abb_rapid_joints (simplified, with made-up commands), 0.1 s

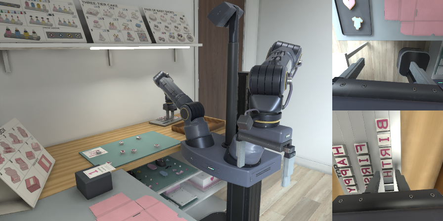R joints 89 40 -45 69 42 67 31, -141 -698 838, 0 0 -100, -24 97 0, 36. L joints 21 14 -3 76 -18 82 -23, 420 462 1052, 0 0 -100, 0 -100 0, 110. Torso joints 468. Base. Camera 902 755 1339, -55 -80 -23, -82 58 -4
T_ROB_R: MoveAbsJ [89.4,40.5,-45.2,68.7,42.2,66.8,30.6], v10, fine, tool0;
T_ROB_R: g_MoveTo 35.9;
T_ROB_L: MoveAbsJ [21.3,13.9,-3.1,75.6,-17.5,82.4,-23.2], v10, fine, tool0;
T_ROB_L: g_MoveTo 110.0;
Set_torso [467.8];
Set_base [0.0,0.0,0.0];

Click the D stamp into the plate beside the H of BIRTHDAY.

T_ROB_R: MoveAbsJ [87.3,37.1,-46.5,70.3,40.3,68.2,31.7], v150, fine, tool0;
Set_base [-0.1,0.0,0.0];
